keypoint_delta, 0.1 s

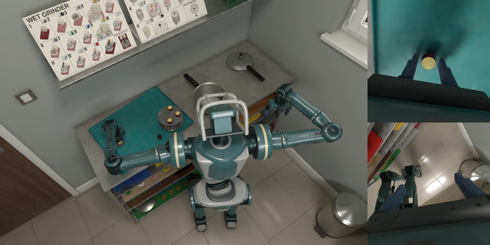R 447 1304 921, 0 100 0, 100 0 7, 110. L -517 1476 868, 0 100 0, 69 0 72, 45. Base. Camera 1498, -6 82 56, 100 7 0

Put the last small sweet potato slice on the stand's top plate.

L500500500488500487512500512
